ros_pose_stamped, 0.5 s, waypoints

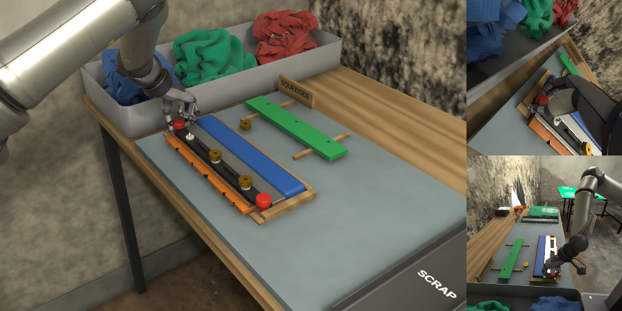R 474 75 45, -8 0 -100, 100 1 -8, 17, tips 14 23 107, 19 51 101, 4 54 100, -8 36 47. Base. Camera 85 -756 582, 44 69 -57, 83 -55 -3
pose: {position: {x: 0.4739, y: 0.0746, z: 0.0454}, orientation: {x: -0.704, y: -0.709, z: 0.028, w: 0.029}}
gripper: {position: 0.0169}
thumb: {thumb_x: 0.0144, thumb_y: 0.0229, thumb_z: 0.1065}
index: {index_x: 0.0193, index_y: 0.0510, index_z: 0.1007}
middle: {middle_x: 0.0044, middle_y: 0.0537, middle_z: 0.1005}
ring: {ring_x: -0.0083, ring_y: 0.0361, ring_z: 0.0472}
base: {forward: 0.0000, left: 0.0000, turn_left: 0.000}

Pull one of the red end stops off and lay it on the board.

pose: {position: {x: 0.4743, y: 0.0730, z: 0.0517}, orientation: {x: -0.705, y: -0.709, z: 0.012, w: 0.012}}
gripper: {position: 0.0396}
thumb: {thumb_x: 0.0135, thumb_y: 0.0177, thumb_z: 0.1044}
index: {index_x: 0.0203, index_y: 0.0640, index_z: 0.1049}
middle: {middle_x: 0.0055, middle_y: 0.0634, middle_z: 0.1045}
ring: {ring_x: -0.0083, ring_y: 0.0346, ring_z: 0.0532}
base: {forward: -0.0001, left: 0.0004, turn_left: 0.000}
